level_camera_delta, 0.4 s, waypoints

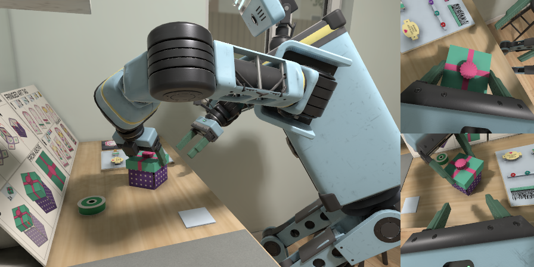R -43 249 821, -68 65 -34, -44 0 90, 82. L -153 263 766, 19 81 56, 94 1 -33, 92. Base. Camera 337, 0 23 97, 100 -1 0

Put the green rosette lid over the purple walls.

R500499500 L500500500500500500518 B500500500
